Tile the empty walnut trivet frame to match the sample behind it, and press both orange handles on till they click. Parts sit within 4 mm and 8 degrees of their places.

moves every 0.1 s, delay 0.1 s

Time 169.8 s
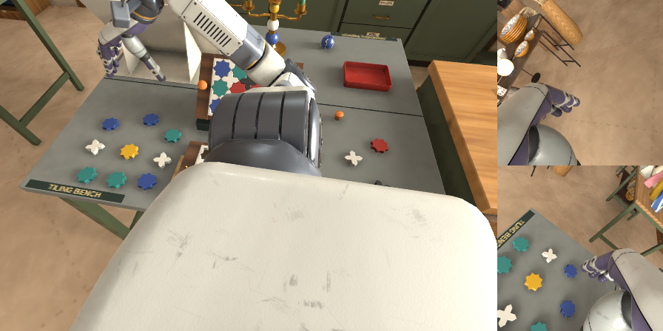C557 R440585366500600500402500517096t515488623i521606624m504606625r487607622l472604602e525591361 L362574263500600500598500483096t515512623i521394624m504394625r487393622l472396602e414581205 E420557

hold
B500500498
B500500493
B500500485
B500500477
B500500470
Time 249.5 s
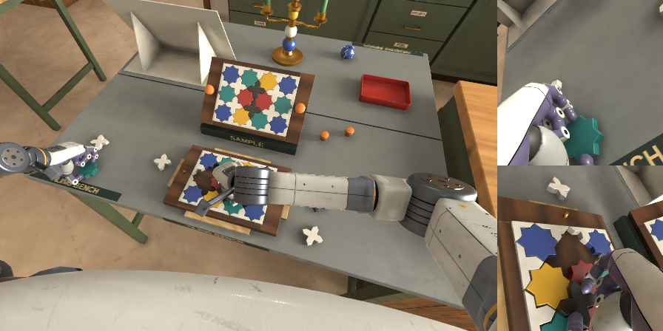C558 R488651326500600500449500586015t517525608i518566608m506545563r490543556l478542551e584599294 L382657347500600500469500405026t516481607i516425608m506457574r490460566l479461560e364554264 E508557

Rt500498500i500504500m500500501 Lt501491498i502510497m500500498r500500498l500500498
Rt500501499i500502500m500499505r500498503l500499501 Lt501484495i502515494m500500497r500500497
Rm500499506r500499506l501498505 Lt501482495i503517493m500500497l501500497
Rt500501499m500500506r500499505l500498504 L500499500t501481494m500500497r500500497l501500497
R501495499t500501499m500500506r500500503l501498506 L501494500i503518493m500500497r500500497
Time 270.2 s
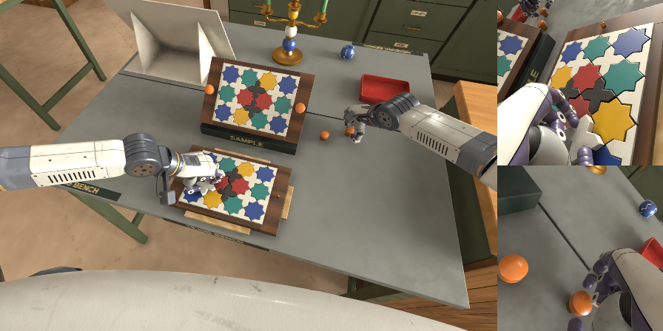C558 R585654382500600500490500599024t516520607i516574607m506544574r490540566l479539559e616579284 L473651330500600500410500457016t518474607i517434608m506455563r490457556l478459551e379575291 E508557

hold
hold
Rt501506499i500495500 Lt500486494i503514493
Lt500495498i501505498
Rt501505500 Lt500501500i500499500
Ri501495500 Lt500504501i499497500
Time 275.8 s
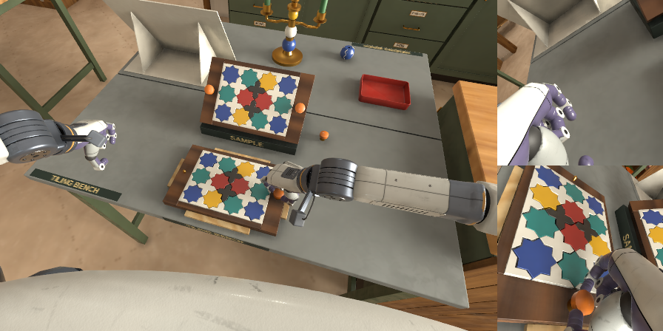C557 R523650324501600505422498563011t519528605i518564606m506545563r490543555l478542551e618585280 L414627342500600500498500400029t516483607i516422608m506457574r490459566l479461560e363547259 E508557

Rt500515495i503484493
Rt500515495
R501503501
R500501500
R500499500
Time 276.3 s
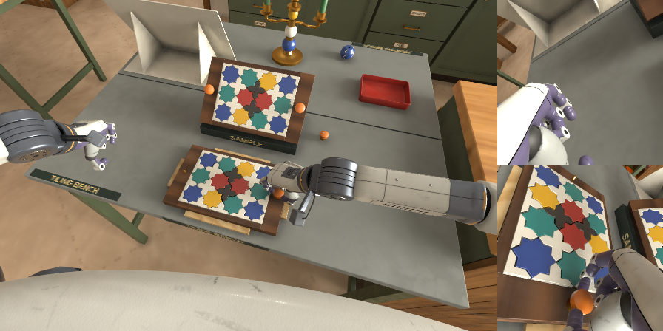C558 R523649323502600504422498563011t520528606i522564607m506545563r490543555l478542551e618585279 L414627342500600500498500400029t516483607i516422608m506457574r490459566l479461560e363547259 E508557

R500498500
R500498501
Ri499484490
hold
hold
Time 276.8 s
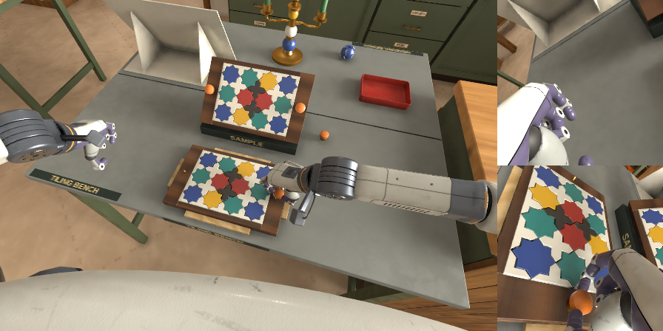C558 R523649323502600504422499563011t518529607i520564608m506545563r490543555l478542551e618585279 L414627342500600500498500400029t516483607i516422608m506457574r490459566l479461560e363547259 E508557

hold
Rt501511495i502487493
Rt500504499i501495498
Rt500499500i500501500
Rt499497500i500503500
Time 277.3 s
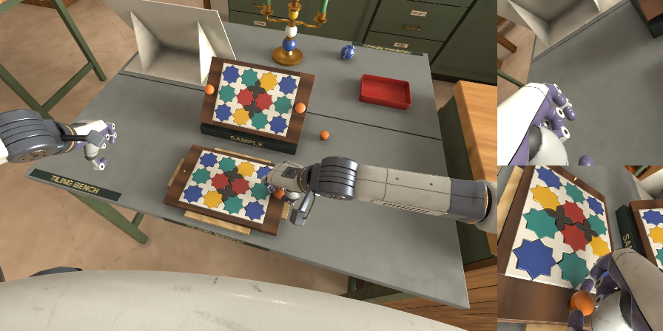C558 R523649323502600504422499563012t518528607i517565608m506545563r490543555l478542551e618585279 L414627342500600500498500400029t516483607i516422608m506457574r490459566l479461560e363547258 E508557

Rt499495501i500505500
Rt498492500i499508499m500499505r500498504l500498504
R500500500t498493500m500499506l500499503
Rt499497499i499503500m500500506r500498507l501498506
R500499499m500500506
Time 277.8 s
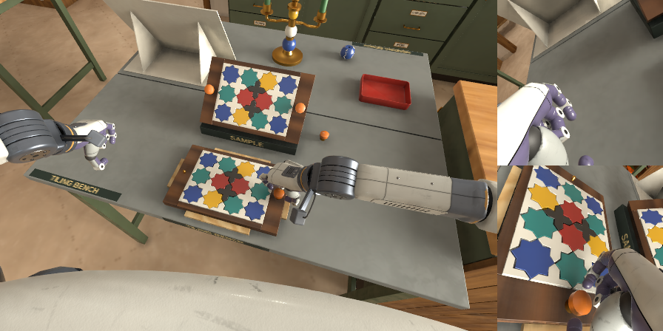C558 R523649323502600504422499563025t516519607i517574607m506544568r490541559l478540554e618584279 L414627342500600500498500400029t516483607i516422608m506457574r490459566l479461560e363547258 E508557

R501494500m500500505r500500502l500500503
R503487502500501500500t500501500r500500502l500500502
R510481508500503500500m500500502r500500502l500500502
R518479515500506500500l501499502
R528484524499509500500r500500502
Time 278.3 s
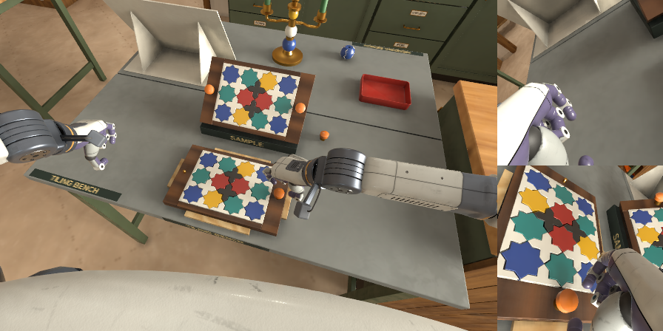C558 R525644325502600504424499564024t516520607i516573608m506544573r490541564l478540558e620582279 L414627342500600500498500400029t516483607i516422608m506457574r490459566l479461560e363547258 E508557

R535493531499511501500
R537498537499513501500r500499501
R535501537499513500500
R534500539499513500500e502493501
R532500541500513501500e500492504
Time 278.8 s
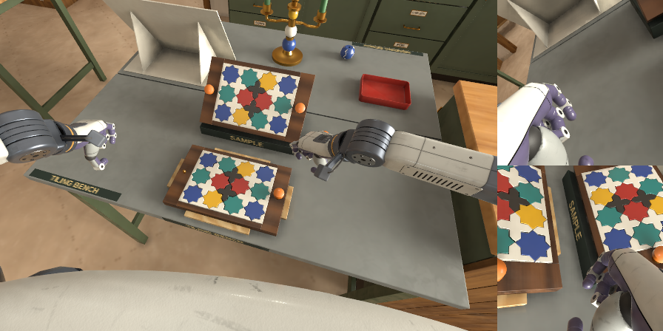C558 R544640343502600502440500580023t516520607i516573608m506544574r490540566l479539559e624576276 L414627342500600500498500400029t516483607i516422608m506457574r490459566l479461560e363547258 E508557

R530500543500513501500
R527501543500513500500
R526500545500513500500
R523502545499512501500
R519510539499511500500
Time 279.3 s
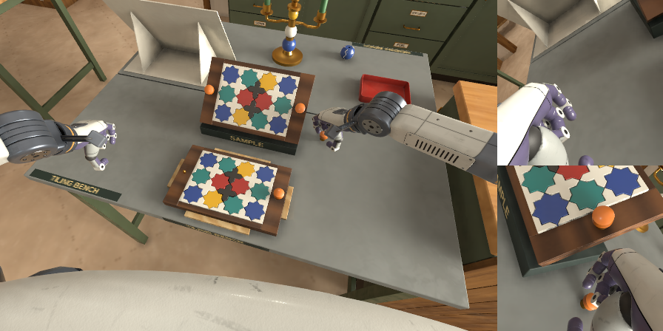C558 R559640365500600500460500592023t516520607i516573608m506544574r490540566l479539559e622574281 L414628342500600500498500400029t516483607i516422608m506457574r490459566l479461560e363547259 E508557

R514518532500509500500
R508521520501505500500
R504519510501502500500
R501511503
hold
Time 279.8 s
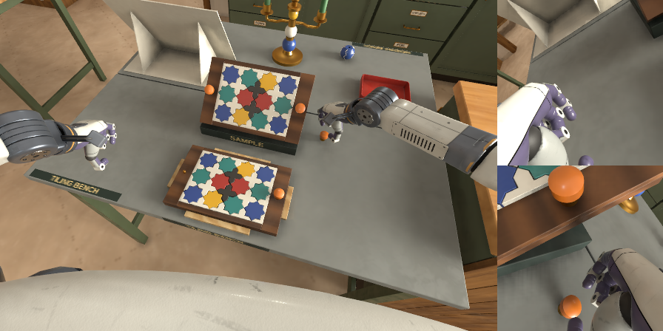C558 R564648377500600500470500595023t516520607i516573608m506544574r490540566l479539559e614578287 L414628342500600500498500400029t516483607i516422608m506457574r490459566l479461560e363547258 E508557

hold
hold
hold
R500504500e500498501
R500507500
R499509500
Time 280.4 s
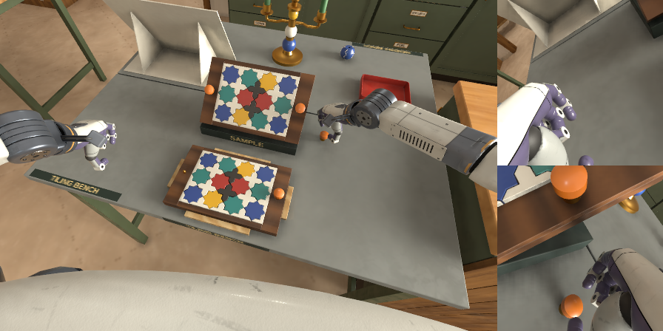C558 R564649377500600500470500595023t516520607i516573608m506544574r490540566l479539559e614579287 L414628342500600500498500400029t516483607i516422608m506457574r490459566l479461560e363547259 E508557

R499510500
R500510500
R500508500
hold
R500501500
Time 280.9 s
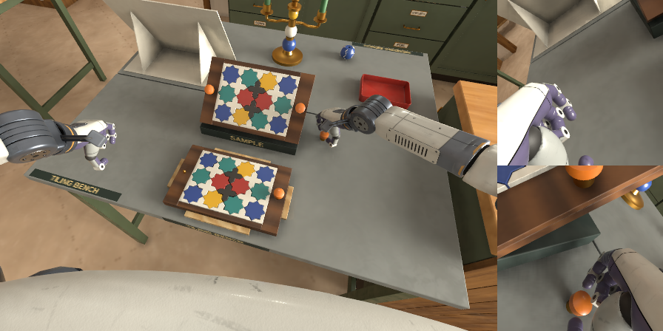C558 R564654377500600500470500595023t516520607i516573608m506544574r490540566l479539559e613581287 L414627342500600500498500400029t516483607i516422608m506457574r490459566l479461560e363547258 E508557

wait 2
Rt501505500i501495500
hold
Ri501495500
Rt500502500i500495500
Rt500502500i500495500
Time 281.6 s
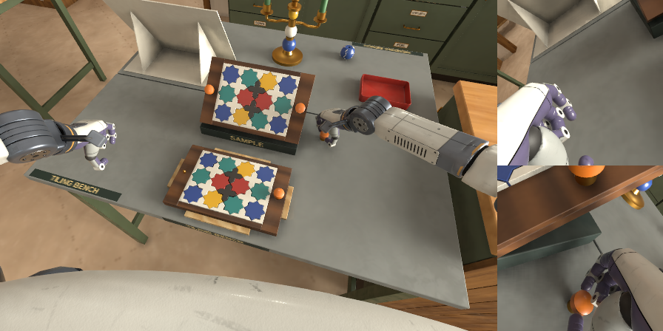C558 R564654377500600500470500595016t517525607i517569608m506544574r490540566l479539559e613581287 L414627342500600500498500400029t516483607i516422608m506457574r490459566l479461560e363547258 E508557

Rt500497500i501495500
Rt500501499i500497499
Rt501508497i502492496m500500498r500501498l500501498
Rt501516494i502488493m500500497r500500497l501500497
Rt502516493i503486492m500500497
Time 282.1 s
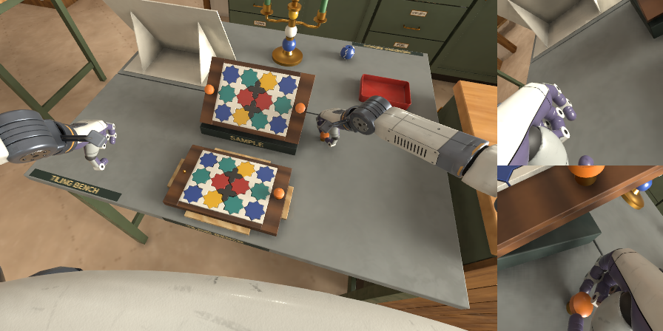C558 R564654377500600500470500595014t517525606i518564608m506544574r490540565l479539559e613581287 L414628342500600500498500400029t516483607i516422608m506457574r490459566l479461560e363547258 E508557

R500496500t502518492i503483491m500500497r500500497l501500498
R500490499m500500497r500500497l500500498
R499480498t501517493m500500497l500500498
R498470495m500500497r500500497l500500498
R494461489500498500500
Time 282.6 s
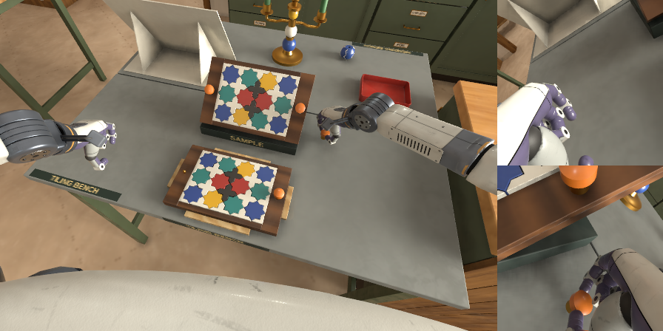C558 R564650377500600500470500595012t518527606i518565608m507544569r490540561l479539555e614579287 L414628342500600500498500400029t516483607i516422608m506457574r490459566l479461560e363547258 E508557

R489458481500497500500m500500497r500501497l500501498
R482466471500495500500e515484491
R476481462499493500500m500500497l500501498e513490490
R471494458499492500500t500516493m500501498r499501498e509497491
R468499458499491500500
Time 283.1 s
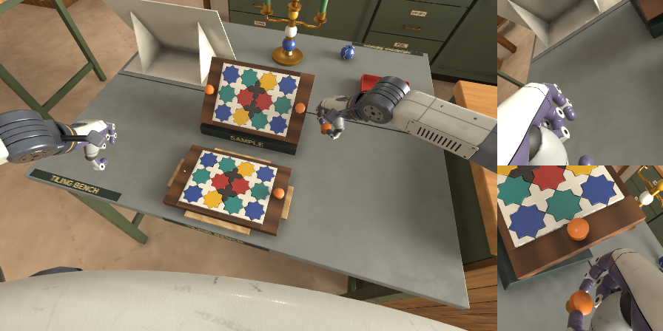C558 R556633365500600501464500593012t518528606i518565608m507544565r490541558l479540552e621572282 L414627342500600500498500400029t516483607i516422608m506457574r490459566l479461560e363547259 E508557

R464500459499490500500
R463501461499490500500i503482490m500500499r500502499l500501499
R460501465500490500500
R458500468500490500500
R455500472499490500500
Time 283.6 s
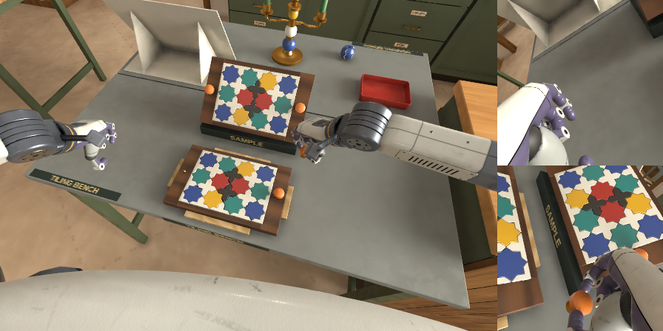C558 R538633345500600500448500586012t518528607i518565608m507545563r490543556l478541551e621575281 L414627342500600500498500400029t516483607i516422608m506457574r490459566l479461560e363547258 E508557

R453500476499490501500e478507519
R450500480500489501500e473506523
R449499485500489500500
R448500490500489500500
R446500495500489500500
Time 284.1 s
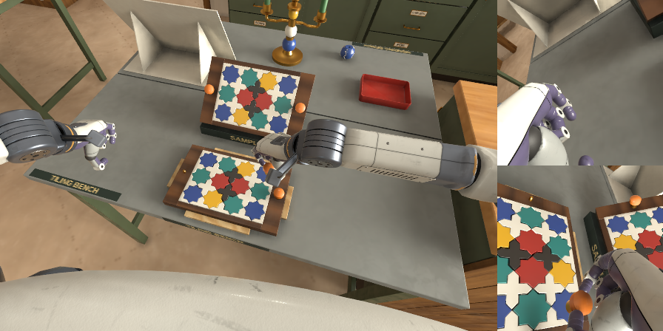C558 R513633333500600500433500574012t518528607i518565608m507545562r490543556l478542551e609579291 L414627342500600500498500400029t516483607i516422608m506457574r490459566l479461560e363547259 E508557

R447500500500490500500
R447499504500491500500e455500523
R448500507500491501500e454498520
R449500510500491501500
R450501514500491501500
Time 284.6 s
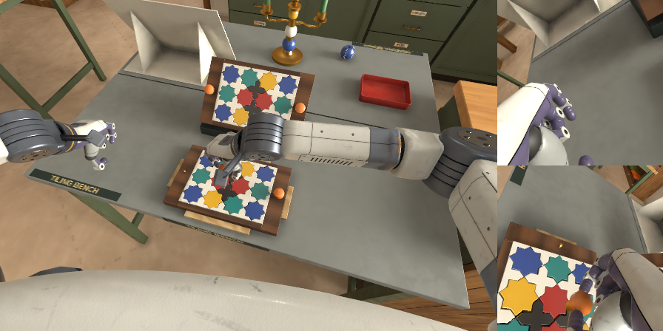C558 R487633332501600500422501562012t518528607i518565608m507545562r490543556l478542551e586581304 L414627342500600500498500400029t516483607i516422608m506457574r490459566l479461560e363547258 E508557

R450505517500491500500
R455512517501493500500
R462520515501494501500
R475523511501496501500
R488521507
